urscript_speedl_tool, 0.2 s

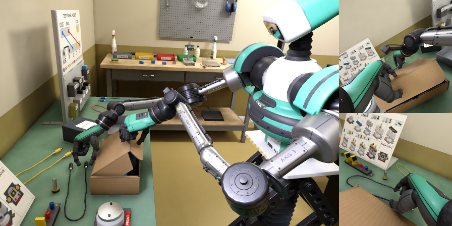R -267 514 744, 5 90 -42, -96 -8 -27, 13, tips 15 27 124, 15 68 125, 7 43 74, -10 40 66, -21 39 59. L -106 419 750, -20 96 19, 98 19 9, 24, tips 15 -20 124, 15 -74 125, 6 -44 71, -10 -41 63, -22 -39 57. Base. Camera 570, 2 38 92, 100 -6 0

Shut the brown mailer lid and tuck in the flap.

speedl(in_tool([0.000, 0.000, 0.000, 0.00, 0.00, 0.00]), a=5) # right
rq_move(208) # right
set_thumb([-0.003, -0.005, 0.003]) # right
set_index([0.000, 0.000, 0.000]) # right
set_middle([0.000, 0.000, 0.000]) # right
set_ring([0.000, 0.000, 0.000]) # right
set_little([0.000, 0.000, 0.000]) # right
speedl(in_tool([-0.008, -0.005, 0.031, 0.09, -0.01, 0.04]), a=5) # left
rq_move(194) # left
set_thumb([0.000, 0.000, 0.000]) # left
set_index([0.000, 0.000, 0.000]) # left
set_middle([0.000, 0.000, 0.000]) # left
set_ring([0.000, 0.000, 0.000]) # left
set_little([0.000, 0.000, 0.000]) # left
set_base([0.000, 0.000, 0.00])
